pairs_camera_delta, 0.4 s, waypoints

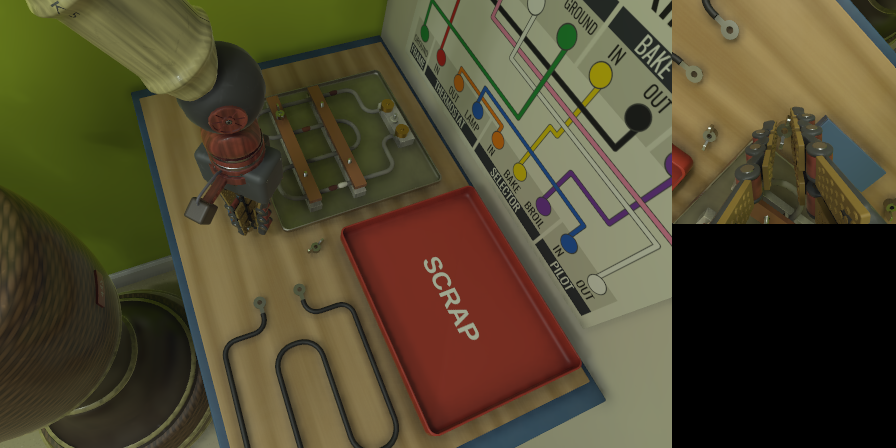R -124 -4 637, -6 44 90, -92 -38 13, 13. Camera 651, 7 -44 -89

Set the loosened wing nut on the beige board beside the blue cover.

position x=-6 y=+20 z=+28 rotation rx=-0.4 ry=+2.7 rz=+5.5 grip=-4
